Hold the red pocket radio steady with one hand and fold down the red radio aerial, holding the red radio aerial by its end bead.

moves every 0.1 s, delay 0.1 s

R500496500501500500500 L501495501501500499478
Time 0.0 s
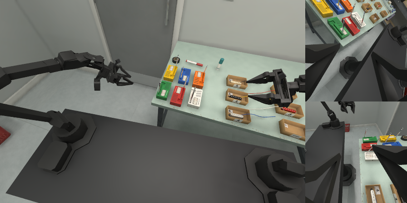C554 R593606343412538527521480596066 L471620370581558507530468410065

R495498505503498496500 L508498505501501499500
R488502512506494490500 L519503511501503500470
R482506519509490485500 L530506518501505501500
R478509524511487481500 L538507522500505502479
R477509526511486480500 L542506525500506502500
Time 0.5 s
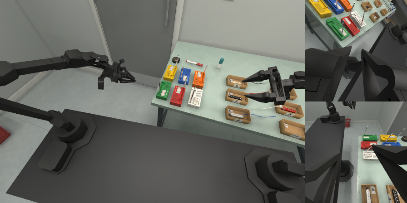C554 R589609347416550522508471595066 L479623375580560503527468409000

R476508526511486479500 L545505527500506502500
R476507527512486479500 L546505528501506503500
R475507527512486479500 L546505527501507503500
R475508527512487480500 L546506526501507503500
R475509527511487480500 L546507525500507502500
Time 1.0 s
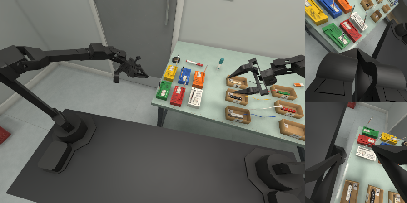C554 R581614356428568515483461591066 L494627384577563497521469407000

R475509527511487480500 L545509524500507502500
R475510527511486480500 L545510522500507502500
R475510527512486480500 L544512522500507502500
R475509528512486480500 L542514522501506502500
R475508529512486480500 L541517522501506502500
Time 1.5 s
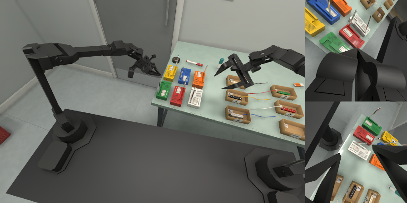C554 R572620365446583513456459580066 L510633393574566490515469406000

R475507529512486479500 L540520521501506502500
R475507529512486479500 L539522520500506502500
R475506527511486480500 L538523520500505502500
R476506526511486480500 L533522518500505501500
R476506525511486480500 L526518515501504501500
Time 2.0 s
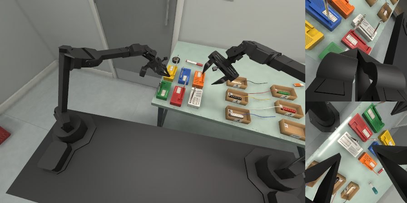C554 R564625376469593517432465564066 L524644400570569484509469405000

R476506525512486480500 L518512510501503500500
R475505525512487480500 L512504506
R474504526512486480500
R474504527511486480500 L505494502
R475503528511486480500
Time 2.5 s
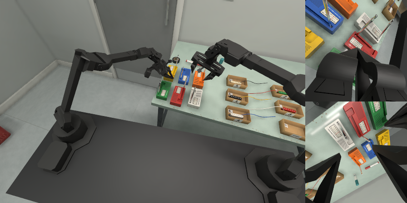C554 R555630385491596526414480546066 L528649403569570482508469405000

R475503528511486480500
R477502525511487482500
R481500520509489485500
R486497514507493489500
R492494509505496494500
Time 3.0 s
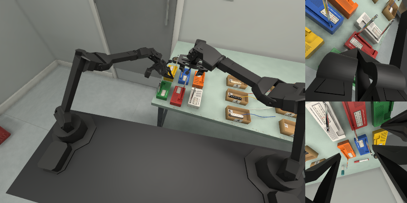C554 R548634394509593536405497531066 L528649403569570482508469405000

hold
hold
R498491503502499500500
R498491502
R498491502502499500466
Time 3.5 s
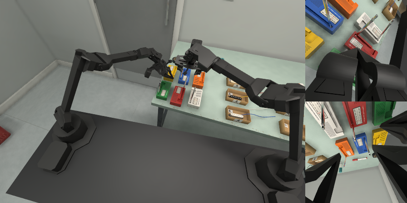C554 R547634395512592537404500529066 L528649403569570482508469405000

R500492502503500502500 L508497501
R503493502505500503500 L515507502501500497500
R505505503504501503500 L522516500
R507516504502501501500 L527523498
R506513506 L528525496501500497500
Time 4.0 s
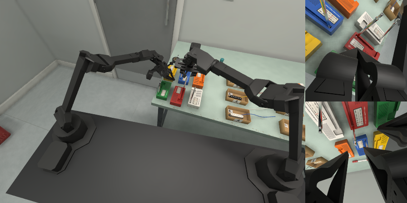C554 R548641395512592537404500529032 L532655403569570482507469405000

R505506508 L528526495
R502502509503501501500 L522525496502501498500
R501500509 L514525498503502500500
R500499508 L503524499504503503500
R499495508 L494524500504504506500
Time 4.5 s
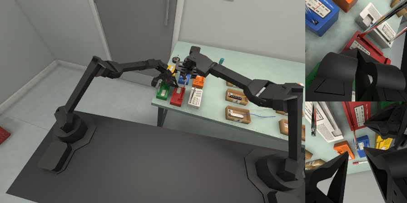C554 R548645397512592538405500530032 L538668400568571482506469405000

R499492507503500502500 L491521500503504507500
L490522500
hold
hold
R500491504502500501496
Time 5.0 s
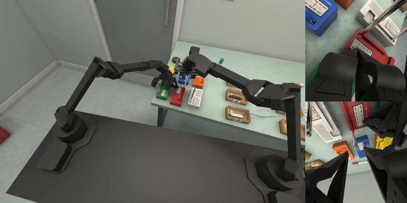C554 R548645398512592538405500530032 L538668400567573482504473404000

R500493504
R501495505502500501496
hold
R501494505503500501496
hold
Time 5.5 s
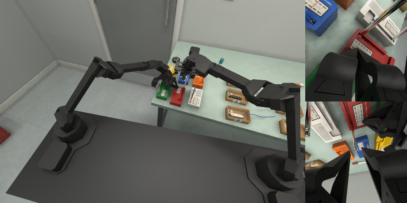C554 R548645398512591539405499530020 L538668400566573482504473404000

R500494503502500501496
hold
R501494502501500501496
hold
R501494502501500501497
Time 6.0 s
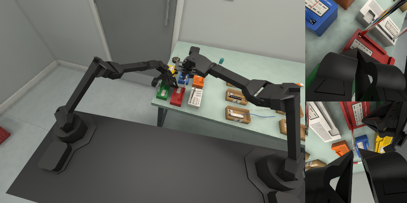C554 R548646398511591539404499530012 L538668400566573482504473404000

hold
R500493502501500501497
hold
R500493502
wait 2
R495487489499500502500
R490483476497500504500
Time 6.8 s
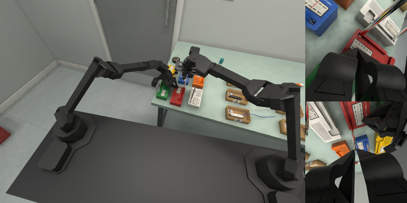C554 R548646398511591539405499530005 L538668400566573482504473404000

R487485464
R486490459498500505500
R488495461499500505500
R491499466
R493504471501500504500
